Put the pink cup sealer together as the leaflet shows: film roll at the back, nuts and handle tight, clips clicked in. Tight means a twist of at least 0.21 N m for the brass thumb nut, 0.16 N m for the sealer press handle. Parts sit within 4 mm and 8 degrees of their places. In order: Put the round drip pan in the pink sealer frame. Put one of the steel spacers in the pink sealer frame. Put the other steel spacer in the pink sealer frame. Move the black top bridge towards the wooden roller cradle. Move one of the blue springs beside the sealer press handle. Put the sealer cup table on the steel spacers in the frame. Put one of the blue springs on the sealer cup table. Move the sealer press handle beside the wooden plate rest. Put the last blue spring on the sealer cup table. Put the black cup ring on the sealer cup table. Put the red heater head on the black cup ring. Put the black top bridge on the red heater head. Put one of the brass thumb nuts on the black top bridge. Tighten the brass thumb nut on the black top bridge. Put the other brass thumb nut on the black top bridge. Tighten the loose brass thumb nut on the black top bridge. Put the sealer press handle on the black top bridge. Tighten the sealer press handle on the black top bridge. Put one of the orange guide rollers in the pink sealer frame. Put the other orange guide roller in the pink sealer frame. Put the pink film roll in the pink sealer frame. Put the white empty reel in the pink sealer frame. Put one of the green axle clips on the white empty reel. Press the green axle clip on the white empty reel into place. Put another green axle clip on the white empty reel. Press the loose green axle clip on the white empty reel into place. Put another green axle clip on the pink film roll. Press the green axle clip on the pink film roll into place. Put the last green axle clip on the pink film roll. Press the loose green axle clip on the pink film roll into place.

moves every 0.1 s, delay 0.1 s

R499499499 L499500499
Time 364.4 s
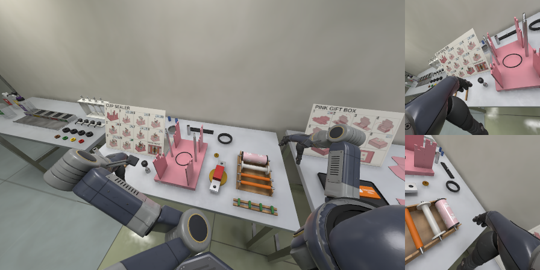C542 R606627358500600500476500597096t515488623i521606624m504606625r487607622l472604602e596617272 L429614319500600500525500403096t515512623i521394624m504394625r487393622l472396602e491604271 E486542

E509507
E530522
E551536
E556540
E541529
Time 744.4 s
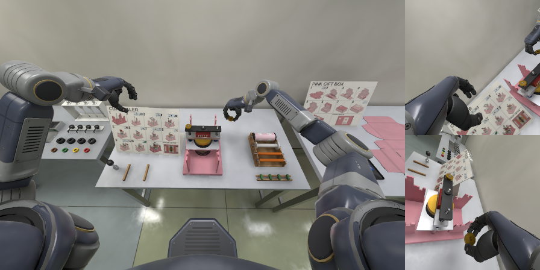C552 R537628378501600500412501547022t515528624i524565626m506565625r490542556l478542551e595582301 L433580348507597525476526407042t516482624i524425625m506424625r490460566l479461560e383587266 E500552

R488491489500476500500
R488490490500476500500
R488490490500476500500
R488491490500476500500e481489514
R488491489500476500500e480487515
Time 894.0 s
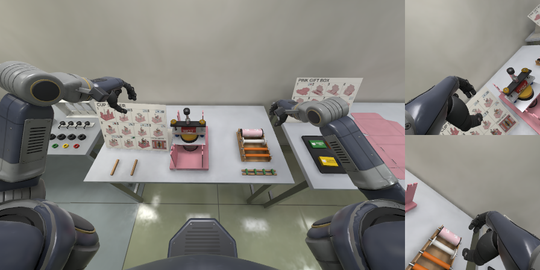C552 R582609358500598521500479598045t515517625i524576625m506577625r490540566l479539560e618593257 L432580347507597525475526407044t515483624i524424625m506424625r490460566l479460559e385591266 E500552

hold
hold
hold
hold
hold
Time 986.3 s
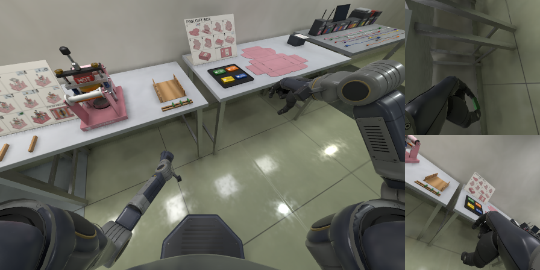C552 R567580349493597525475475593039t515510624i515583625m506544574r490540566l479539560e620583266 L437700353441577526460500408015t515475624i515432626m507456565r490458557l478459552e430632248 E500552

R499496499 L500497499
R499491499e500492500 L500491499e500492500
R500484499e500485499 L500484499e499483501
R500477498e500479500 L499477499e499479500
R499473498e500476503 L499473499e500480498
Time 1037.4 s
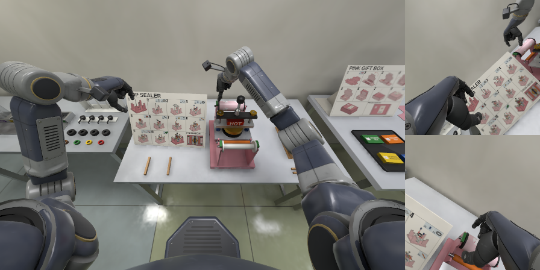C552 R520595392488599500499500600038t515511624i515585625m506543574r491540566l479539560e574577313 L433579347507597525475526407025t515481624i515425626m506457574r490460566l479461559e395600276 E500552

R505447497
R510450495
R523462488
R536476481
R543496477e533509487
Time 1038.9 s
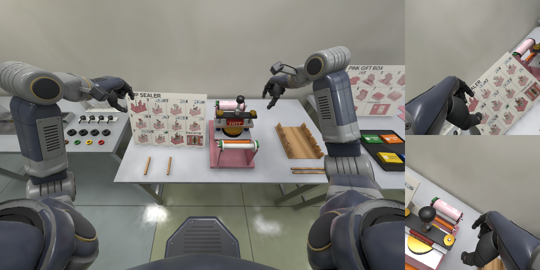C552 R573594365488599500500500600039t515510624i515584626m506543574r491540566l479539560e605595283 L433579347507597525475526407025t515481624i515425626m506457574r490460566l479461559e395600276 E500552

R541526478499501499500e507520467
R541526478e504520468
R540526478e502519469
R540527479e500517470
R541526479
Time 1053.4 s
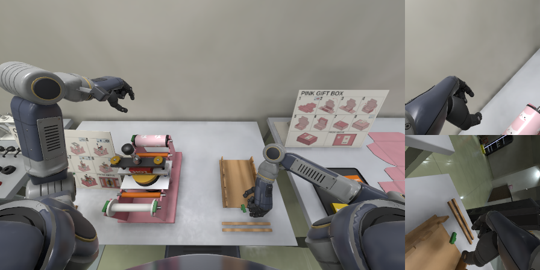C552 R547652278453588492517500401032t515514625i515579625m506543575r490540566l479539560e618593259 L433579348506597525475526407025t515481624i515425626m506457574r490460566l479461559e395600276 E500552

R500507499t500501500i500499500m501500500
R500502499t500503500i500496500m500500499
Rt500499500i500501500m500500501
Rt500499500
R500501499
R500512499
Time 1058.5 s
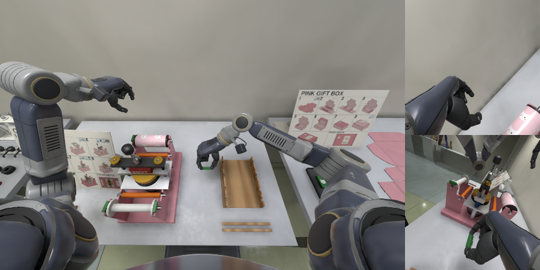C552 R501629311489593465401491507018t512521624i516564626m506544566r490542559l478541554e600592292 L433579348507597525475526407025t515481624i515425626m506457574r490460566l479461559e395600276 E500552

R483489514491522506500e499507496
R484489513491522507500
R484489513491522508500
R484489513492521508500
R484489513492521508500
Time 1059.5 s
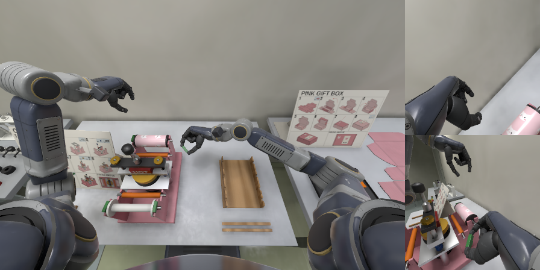C552 R481617327435569468443484580018t511522624i516564626m506544566r490542559l478541554e598599287 L433579348507597525475526407025t515481624i515425626m506457574r490460566l479461559e395600276 E500552

R482489511492521508500t501509498i501490497
R482488511492521508500t501508499i501491498m500500499
R482488511491522509500t502510498i501490497l500501499
R483490511491522509500t501511498i501489497m500500499r500500499
R484495511492521508500t502512498i502488497m500500499
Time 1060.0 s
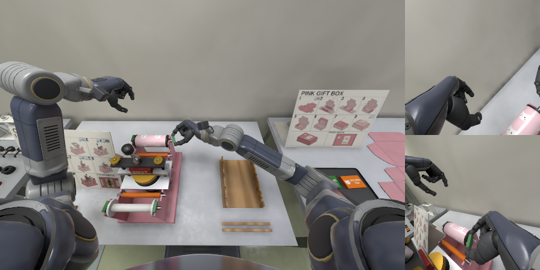C552 R470610334416553487480493598018t511522624i516563626m506544564r490543557l478542552e585614283 L433579348507597525475526407025t515481624i515425626m506457574r490460566l479461559e395600276 E500552

R486501510493519506500t502513497i502487496m500501499r499500499l500500499
R491511506495513504500m500501499
R497517502498506502500r500501499
R501512500t502510499i501491498
Rt502507499i500494498m500499501
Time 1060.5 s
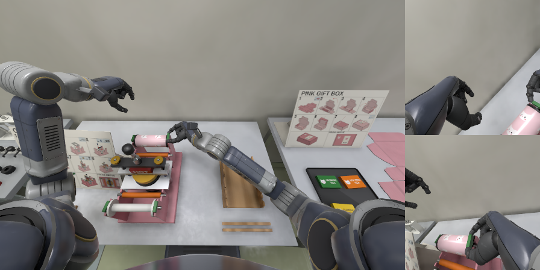C552 R465615338412547500500500600018t511521624i516563626m506545563r490543556l478542551e574624276 L433579348507597525475526407025t515481624i515425626m506457574r490460566l479461559e395600276 E500552

R501500499m500499502r500499502l501500501
Rl501499502
R500499500t501507499m500500502r500499502
R499497502
R497495504500499499500
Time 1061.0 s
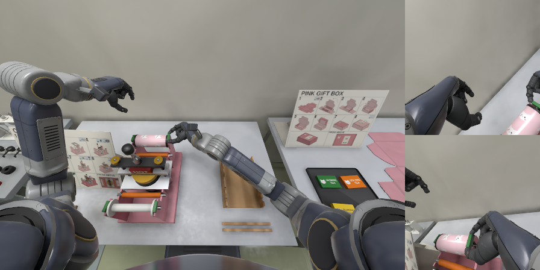C552 R465614338412547500500500600018t511521624i515564625m507544566r490542558l478541553e573623276 L433579348507597525475526407025t515481624i515425626m506457574r490460566l479461559e395600276 E500552

R498496504
R500497501e503495507
hold
hold
hold
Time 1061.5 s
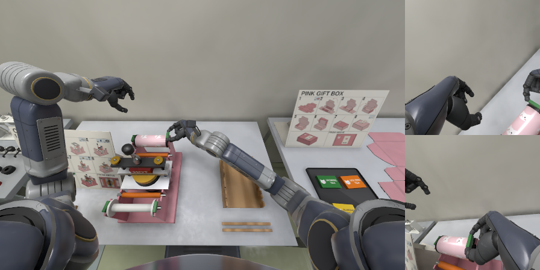C552 R464613339412548499499500600018t511521624i515564625m507544566r490542558l478541553e574621280 L433579348507597525475526407025t515481624i515425626m506457574r490460566l479461559e395600276 E500552

hold
hold
R501499498
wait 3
R502501499
R502503499
R502504499499500500500
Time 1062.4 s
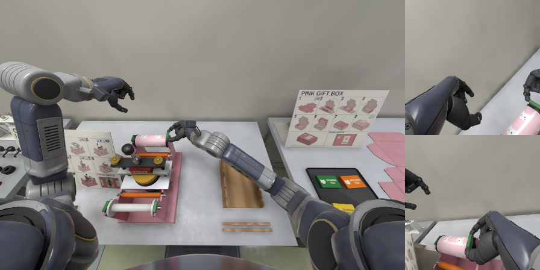C552 R465614339412548499499500600018t511521624i515564625m507544566r490542558l478541553e574621279 L433580348507597525475526407025t515481624i515425626m506457574r490460566l479461559e395600276 E500552

R502505499
R501505499
R500505499
R500505499
R501505499
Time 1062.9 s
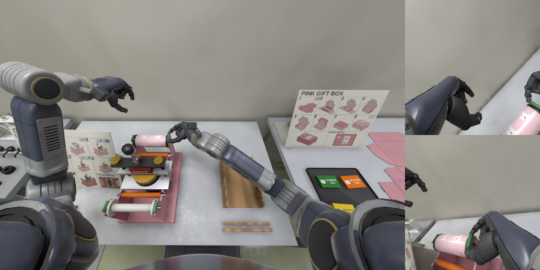C552 R465617339412548499499501600018t511521624i515564625m507544566r490542558l478541553e574623277 L433579348507597525475526407025t515481624i515425626m506457574r490460566l479461559e395600276 E500552

R501505499
R500504499
R500501499
hold
Rm500500501r500500501l500500501
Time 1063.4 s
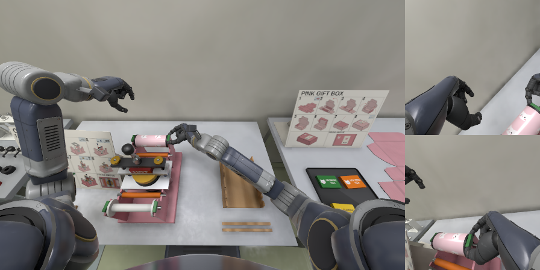C552 R465619339412548499499501600018t512522624i515564625m507544566r490542558l478541553e574623276 L433579348507597525475526407025t515481624i515425626m506457574r490460566l479461559e395600276 E500552

hold
Rt500503500i500497500
R501499498t500499500i500501500m500500499r500500499l500500499
Rt500498500i500502500
Rt500497500i500502500
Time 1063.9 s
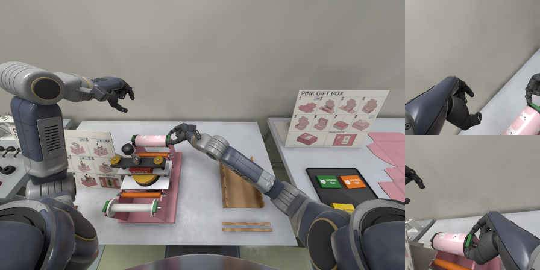C552 R465619339412548499499501600019t512521624i515566626m507544566r490542559l478540553e574623276 L433579348507597525475526407025t515481624i515425626m506457574r490460566l479461559e395600276 E500552

R505494499t500496500i500503500
R512487499t501496500i500508500m500500502r500500502l500500502
R514482499t502500500m500501504r500500503
R510478499500500499500t503502500m500500506r500500504l501498503e508490513
R503481499500500493500m500500505l501498503
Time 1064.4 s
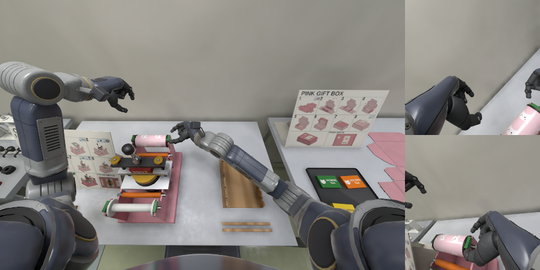C552 R469613339412548499499501600027t513517624i515574626m507545568r490542561l478540555e577621278 L433579348507597525475526407025t515481624i515425626m506457574r490460566l479461559e395600276 E500552

R497489499500500486500m500499504l501499503
R495495498500500483500r500500502
R495497498500500482500m500499502l500500502
R495497499500500482500e486471535
R494498498501500481500r500499501e483469534
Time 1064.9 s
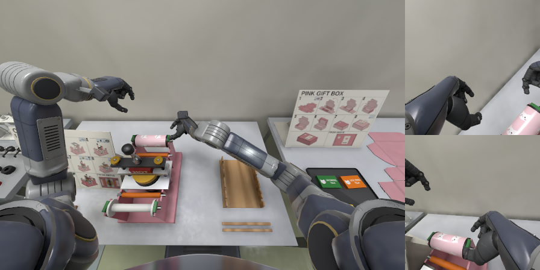C552 R468609338429570499500501600025t515519624i515575626m507543574r490542564l479539558e572608297 L433579348507597525475526407025t515481624i515425626m506457574r490460566l479461559e395600276 E500552

R494499498501500481500
R494498498500500482500r500499501
R494498499500500482500r500499501
R494499498500500481500
R494499498500500481500e470472516
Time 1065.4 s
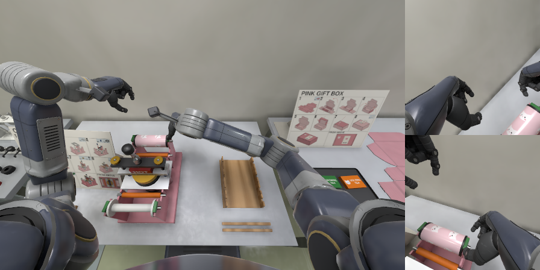C552 R465610338457590499500501600025t515519624i515575626m507543574r490540565l478538559e558593310 L433579348507597525475526407025t515481624i515425626m506457574r490460566l479461559e395600276 E500552

R494498498500500482500e471472513
R495501498500500483500
R496507498501500485500
R497510495501500490500
R499509490500500495500
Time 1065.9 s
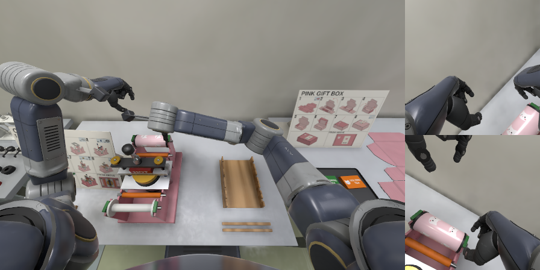C552 R463612337487599500500500600025t515519624i515575626m507543574r490540566l478538559e545583314 L433580347507597525475526407025t515481624i515425626m506457574r490460566l479461559e395600276 E500552

R501506489
hold
hold
hold
R501500492
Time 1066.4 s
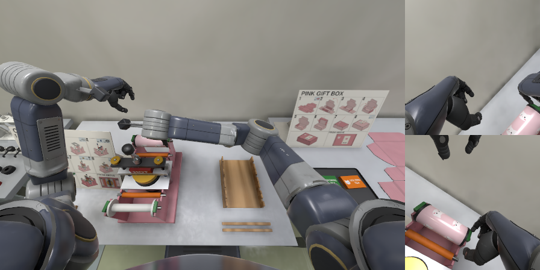C552 R463614335490599500500500600025t515519624i515575626m507543574r490540566l478538559e544584313 L433579348507597525475526407025t515481624i515425626m506457574r490460566l479461559e395600276 E500552

R501501486
R501503488
R501505495
R501506499
R501508499
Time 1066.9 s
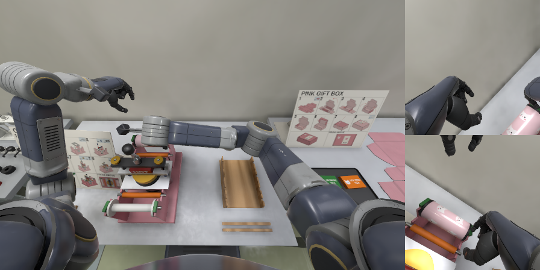C552 R463615331490599500500500600025t515519624i515574626m507543574r490540566l478538559e544586313 L433579348507597525475526407025t515481624i515425626m506457574r490460566l479461559e395600276 E500552

R501510499e503502500
R501512498
R501512499i500501500
R501512498
R501512498
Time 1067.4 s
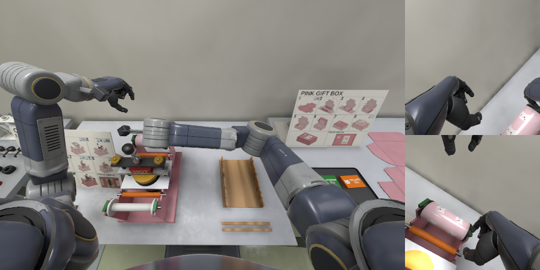C552 R463616332489599503501497600024t515519624i515573625m507543574r490540566l478538559e544586313 L433579348507597525475526407025t515481624i515425626m506457574r490460566l479461559e395600277 E500552

Ri500502501
hold
Ri499503502
R501508498
R501492498i499504502
R501473498i500504501
R501460499i500501500e494479506
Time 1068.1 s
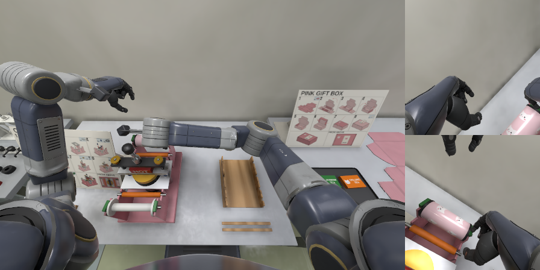C552 R463613331490599501500499600026t515519624i514576626m507543574r490540566l478538559e543583313 L433579348507597525475526407025t515481624i515425626m506457574r490460566l479461559e395600276 E500552

R501460498i500498499e494477506
R502469498i500498499e495482504
R501479498
R501489499
R501496500
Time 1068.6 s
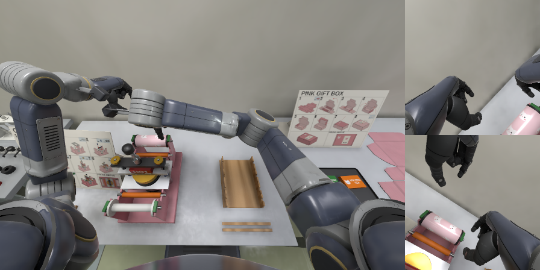C552 R463597331490599500500500600025t515519624i515574625m507543574r490540566l478538559e540575315 L433579348507597525475526407025t515481624i515425626m506457574r490460566l479461559e395600276 E500552

hold
hold
hold
hold
hold
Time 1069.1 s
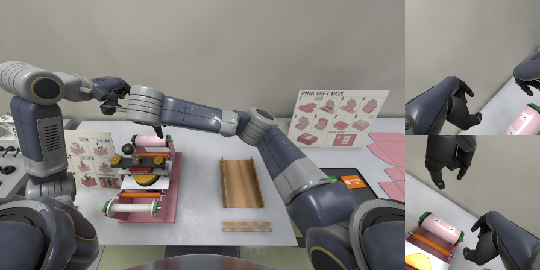C552 R463597331490599500500500600025t515519624i515574625m507543574r490540566l478538559e540575315 L433579348507597525475526407025t515481624i515425626m506457574r490460566l479461559e395600276 E500552

hold
hold
hold
hold
hold
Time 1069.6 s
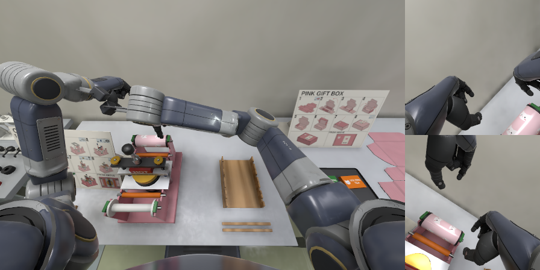C552 R463597331490599500500500600025t515519624i515574625m507543574r490540566l478538559e540575315 L433579348507597525475526407025t515481624i515425626m506457574r490460566l479461559e395600276 E500552

done
